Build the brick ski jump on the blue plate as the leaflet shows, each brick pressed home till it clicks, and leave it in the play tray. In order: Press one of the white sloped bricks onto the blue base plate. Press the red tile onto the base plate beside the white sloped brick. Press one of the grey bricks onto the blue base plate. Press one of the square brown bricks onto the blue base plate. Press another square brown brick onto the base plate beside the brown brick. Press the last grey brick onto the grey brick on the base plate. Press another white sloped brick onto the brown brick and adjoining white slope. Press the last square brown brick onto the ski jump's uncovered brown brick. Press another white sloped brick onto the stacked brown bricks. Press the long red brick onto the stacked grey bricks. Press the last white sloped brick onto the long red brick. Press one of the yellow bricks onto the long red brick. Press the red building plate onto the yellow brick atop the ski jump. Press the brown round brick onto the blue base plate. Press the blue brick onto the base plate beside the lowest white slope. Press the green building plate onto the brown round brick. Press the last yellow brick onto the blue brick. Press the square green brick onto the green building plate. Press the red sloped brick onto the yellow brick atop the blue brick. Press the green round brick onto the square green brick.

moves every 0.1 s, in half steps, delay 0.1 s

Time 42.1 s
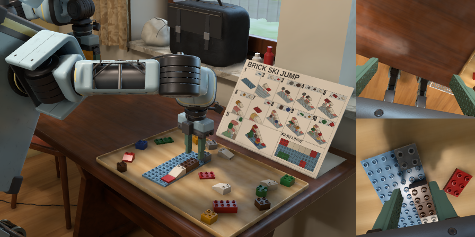C524 R519670566501600501568500426042e504584494 L420623628500600500580500440110e354578665

R548492605500546500500e509496611
R543504598500542500500
R539510587500538500500
R530514566500530500500
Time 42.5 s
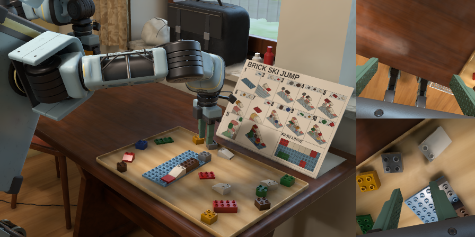C524 R528668588500600500540500408042e506582517 L421623629500600500580500440110e354578665

R519518543502520499500
R511516523502512499500
hold
R502502500
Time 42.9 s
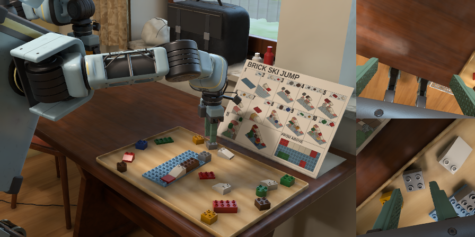C524 R532671596500600501527501404042e505585530 L421623629500600500580500440110e354578665

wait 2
R500500500
R500502500
R500516500
R500532500
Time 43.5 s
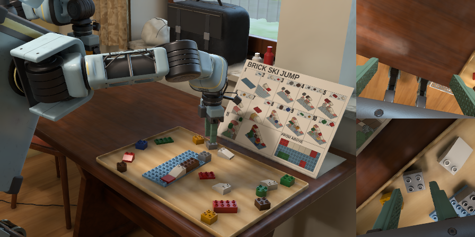C524 R532672596500600501527501404042e505585530 L421623629500600500580500440110e354578665

R500536500
R500532500
R500520500
R498508500
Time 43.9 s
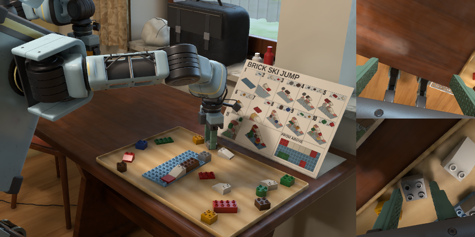C524 R532679596500600501527501404042e505589532 L421623629500600500580500440110e354578665

hold
hold
R502500500500502500460
R502500500500502500460
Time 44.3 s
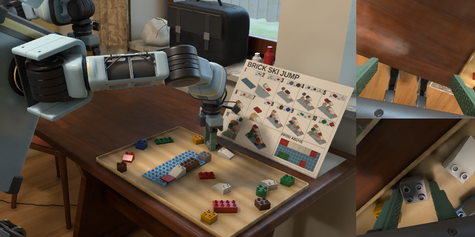C524 R532680596500600501527501404042e505589532 L420623629500600500580500440110e354578665

R500500500500500500466
hold
hold
hold
R497474495500492500500
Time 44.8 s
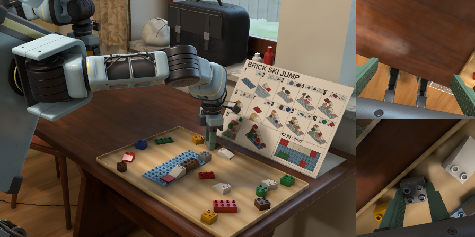C524 R532680596501600501526501404031e505589532 L421623629500600500580500440110e354578665

R494448482500480500500
R487444448500460500500
R479458413498444500500
R474476406500442502500
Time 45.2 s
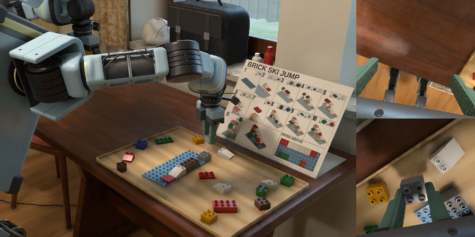C524 R530670588501600501547500412031e506584524 L420623629500600499580500440110e354578665

R478494417500450502500
R485508441498464501500
R490514465498476500500
R496514483
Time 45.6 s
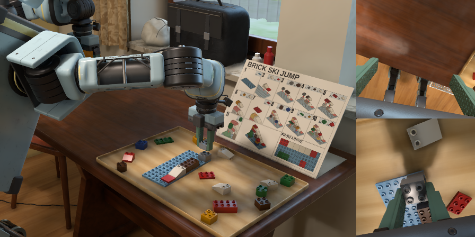C524 R526669572500600501574500432031e506582505 L420623628500600500580500440110e354578665

R499510494
R500504500500500502500
hold
hold
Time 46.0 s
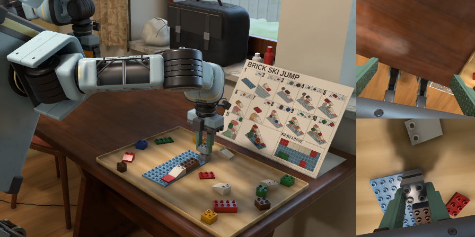C524 R525671571500600501576500434031e506583503 L421623629500600500580500440110e354578665

R500500500
R500502500
R500504500
R500506500
R500508500
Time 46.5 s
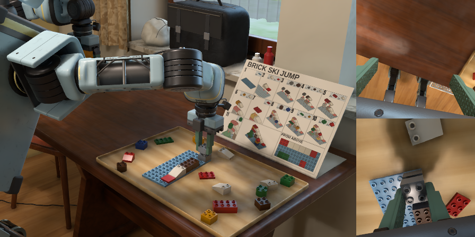C524 R525671571500600501576500434031e506583504 L421623629500600500580500440110e354578665

R500510500
R500514500
R500518500
R500524500
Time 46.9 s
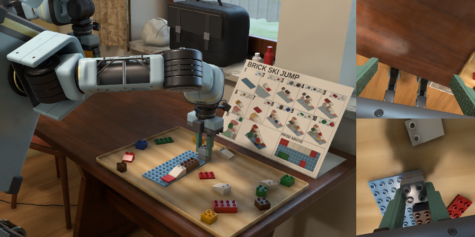C524 R525673571500600501575500434031e506584504 L420623628500600500580500440110e354578665

R500522500500500500500
hold
hold
R499512498e501510494
R499504498
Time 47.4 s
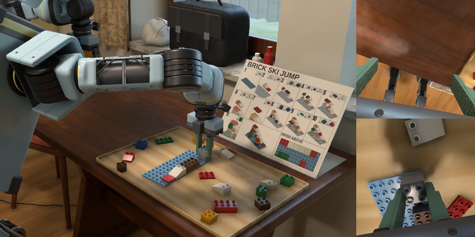C524 R525673571501600501576500434031e506584505 L420623628500600500580500440110e354578665

R499502498
hold
hold
R500502500
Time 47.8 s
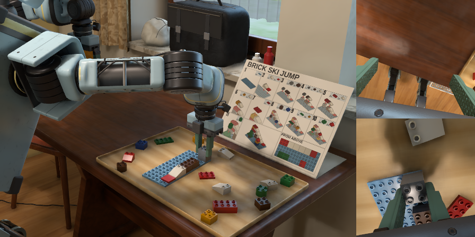C524 R525673571501600501576500434031e506585504 L420623629500600500580500440110e354578665

R500502500500500500511
hold
hold
hold
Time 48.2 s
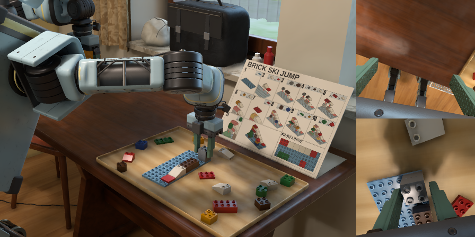C524 R525673571501600501576500434042e506585503 L421623629500600500580500440110e354578665

R500494500
R500470500
R503448495500494500500
R510448463500464500500
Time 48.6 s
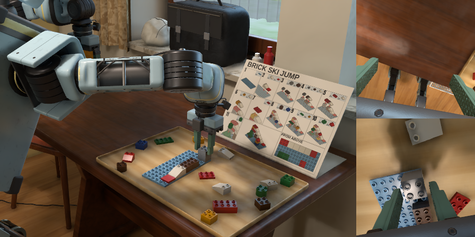C524 R525669571501600501576500435042e506584503 L421623629500600500580500440110e354578665

R519464428500432502500
R524492407498416501500
R527516402498410500500
R526528403500408500500
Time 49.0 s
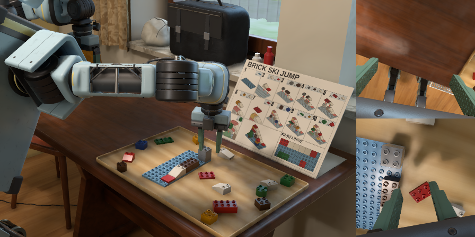C524 R530664555500600501598500480042e503585488 L421623628500600500580500440110e354578665

R523530409500410500500
R521528417500418500500
R519524426498428500500
R515518444498444500500
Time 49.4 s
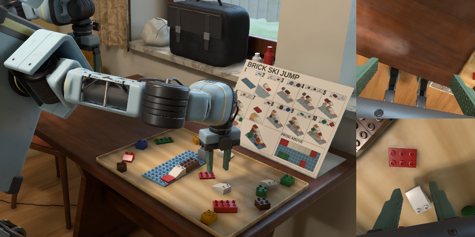C524 R535670535500600501590500543042e496593473 L420623629500600500580500440110e354578665

R510512463500462500500
R506506481500480500500
hold
R500500500
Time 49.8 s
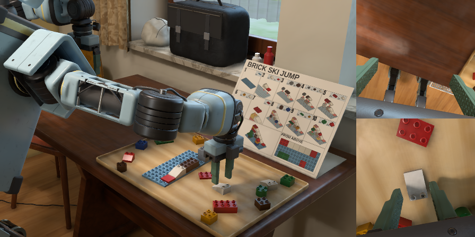C524 R537672528500600501577499564042e493597467 L420623629500600500580500440110e354578665

hold
R500502500
R502516499
R502530499
R502534499
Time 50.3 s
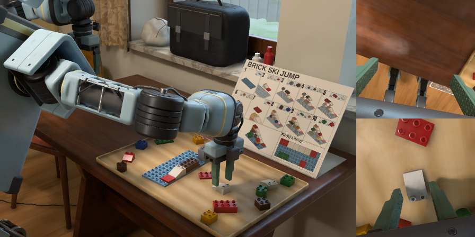C524 R537674528500600500577500564042e493596468 L420623629500600500580500440110e354578665

R502528500
R500520500
hold
R498502500
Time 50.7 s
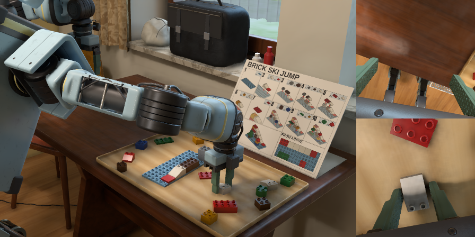C524 R537680528500600500577500564042e495595470 L421623629500600500580500440110e354578665

R500502500500500498460
R500502500500500498460
R500500500500500500461
hold
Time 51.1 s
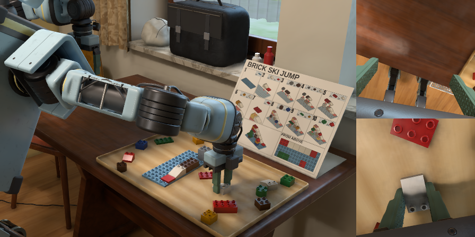C524 R537680528501600501577499564031e495596470 L421623629500600500580500440110e354578665

hold
hold
R495482505500486500500
R487466511500468500500
R474466523500446500500
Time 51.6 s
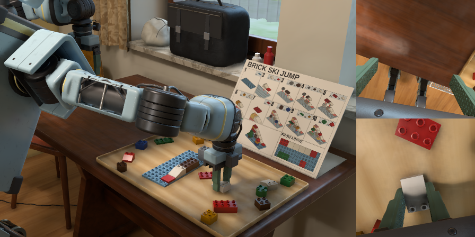C524 R537678529501600501574499567031e494596469 L421623629500600500580500440110e354578665

R461472534500428500500
R454478541500418500500
R453482543500414500500
R451488542500416502500
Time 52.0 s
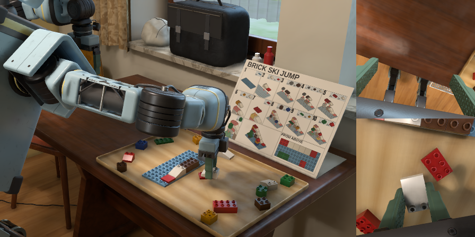C524 R528671537501600501524499597031e494596469 L421623629500600500580500440110e354578665

R451490544500416502500
R451492544500416500500e511486523
R451494542500418500500e513488524
R457496537500426500500e513490525 Le500502502
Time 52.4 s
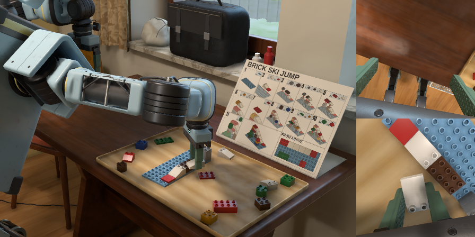C524 R517670546501600500461500592031e497592474 L421624629500600500580500440110e354578665

R464498533502438500500
R474508523502454500500
R486512515500470500500
R492510506500486500500
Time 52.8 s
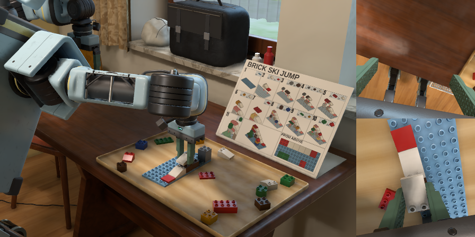C524 R510670552501600501427500568031e499590479 L420623629500600500580500440110e354578665

R498508501
hold
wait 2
R500502500
R500504498
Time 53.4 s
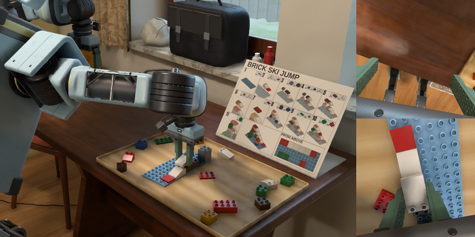C524 R509672553501600501424500565031e500589480 L421623629500600500580500440110e354578665

R500506498
R500510500
R500514500
R500518500
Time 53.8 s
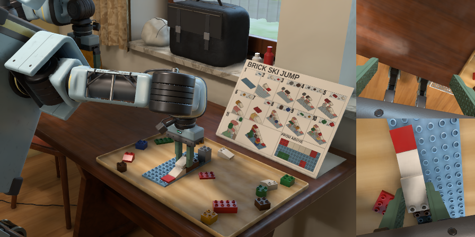C524 R509673553501600501424500566031e500589481 L421623629500600500580500440110e354578665

R500524498500500502500
R500526498
hold
R500522498
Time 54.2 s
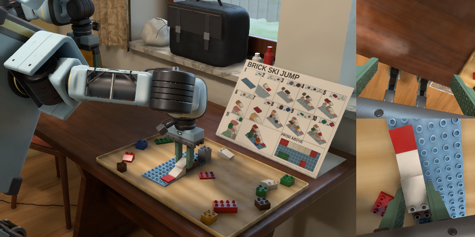C524 R509674553501600501424500565031e501589482 L420623628500600500580500440110e354578665

R500512498
R500502498
R500500498
hold
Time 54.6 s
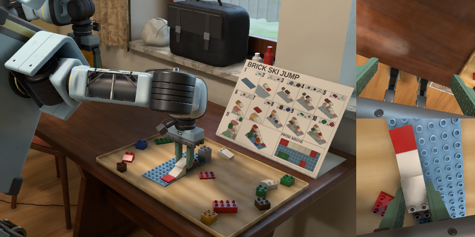C524 R510674553500600501424500565031e500589481 L421623629500600500580500440110e354578665

hold
hold
R500500500500500500511
hold
hold
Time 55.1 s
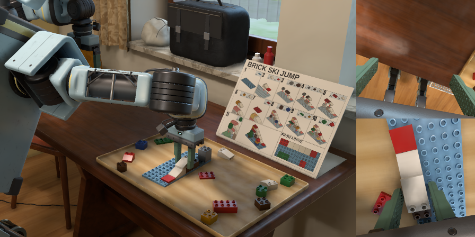C524 R510674553501600501424500565042e500589481 L421623629500600500580500440110e354578665

hold
R500494500
R500470500
R505446497500504500500
R525442479500524500500
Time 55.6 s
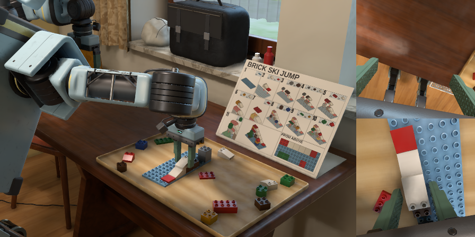C524 R510671552500600501424500565042e500589480 L421623629500600500580500440110e354578665

R551454458500548500500
R571480442500572502500
R581506433498590501500e481520467
R584518431498596500500e485514476
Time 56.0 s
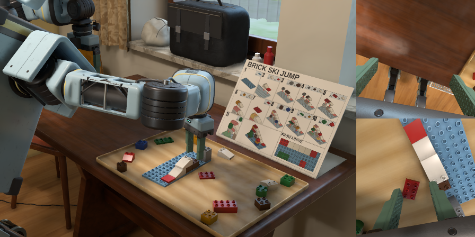C524 R519661544500600501451499587042e495594471 L420623629500600500580500440110e354578665

R584522431498596500500e491512484
R584524429498596500500e494510490
R586522430498598500500e499502498
R586520431500596498500e504496507
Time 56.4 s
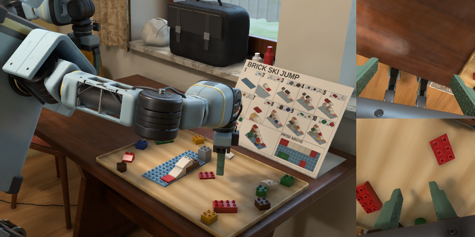C524 R535665531500600501512499599042e493597467 L420624629500600499580500440110e354578665

R581520433499594498500
R574518437498586500500
R564516447500572500500
R548512462500552498500e513490524
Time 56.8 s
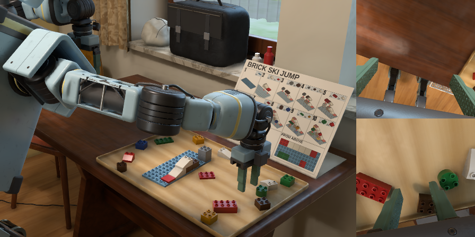C524 R555670514500600501580500560042e495594470 L420623629500600500580500440110e354578665

R533508475499536498500e508496518
R517502488499518498500e504500511
Re501500504
hold
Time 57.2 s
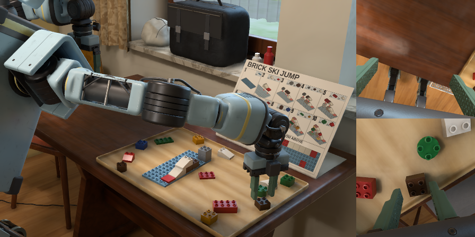C524 R563672508500600501594499534042e497593474 L421623629500600500580500440110e354578665

hold
R500518500
R502532500
R502534500
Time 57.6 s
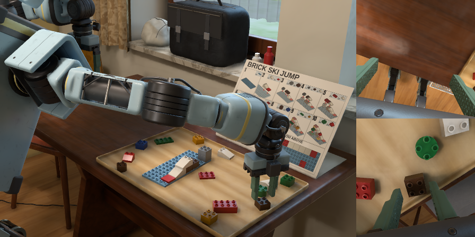C524 R563673508501600501594499534042e497593475 L420623629500600500580500440110e354578665

R500530500
R500518500
R500508500
hold
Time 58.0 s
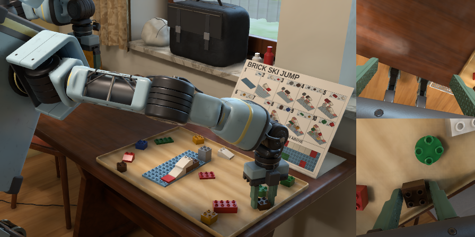C524 R563679508501600501594499534042e499593478 L421623629500600500580500440110e354578665

hold
R500500500500500500460
R500500500500500502460
R500500500500500502467
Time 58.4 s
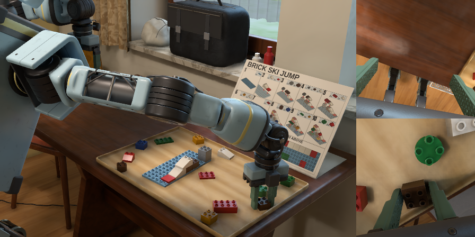C524 R563680508501600501594499534033e499593478 L421623629500600500580500440110e354578665

hold
hold
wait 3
R492474506500506500500
R481448520500516500500
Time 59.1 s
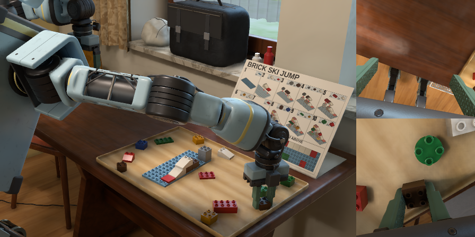C524 R563680508500600500594500534031e499592479 L420623629500600500580500440110e354578665

R456444547500532500500
R433454575500546500500
R420470588500552500500
R415482593500552502500
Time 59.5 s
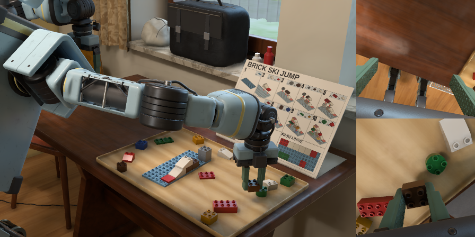C524 R554669518501600501599499512031e495594471 L420623628500600500580500440110e354578665

R415488591500552502500
R417488594500552502500e515482526
R414490595501554502500
R415492591501552502500e522474546
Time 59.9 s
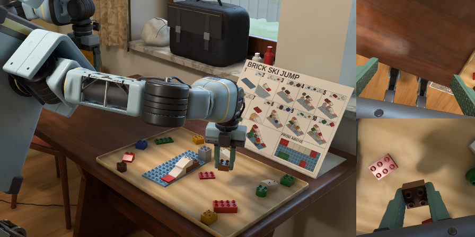C524 R536665538501600500596499473031e497592474 L421623629500600500580500440110e354578665

R424494581500546500500e523472552
R437500570500540500500e519478550
R453508551501530502500e514482544
R470516530501518502500e509490531
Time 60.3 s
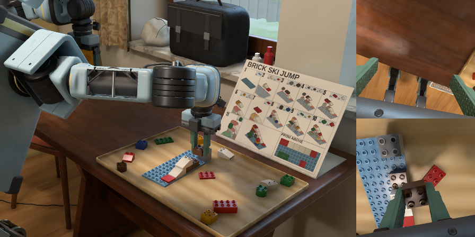C524 R520664556501600500581499441031e501586484 L421623629500600500580500440110e354577665

R486514515e505496515
R497510503500502500500e503502507
hold
hold
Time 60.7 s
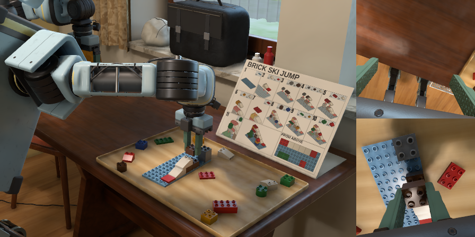C524 R516667560500600500576500435031e503585489 L420623629500600500580500440110e354578665

R500500500
hold
hold
R500504500
R500508500
